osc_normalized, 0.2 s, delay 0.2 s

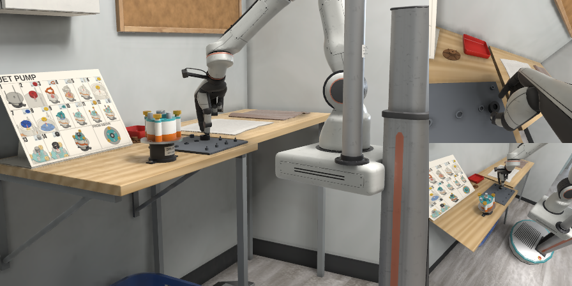R 557 114 901, 3 -1 -100, 87 -50 3, 26, tips 22 33 177, 21 100 178, 9 61 105, -14 57 94, -31 56 85. Base. Camera -777 1357 1174, 71 -68 -18, -70 -72 -2

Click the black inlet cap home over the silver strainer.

[0.001, 0.000, -0.061, 0.000, 0.000, 0.000, 0.62, 0.000, 0.000, 0.000, 0.000, 0.000, 0.000, 0.000, 0.000, 0.000, 0.000, 0.000, 0.000, 0.000, 0.000, 0.000, 0.000, 0.000, 0.000]
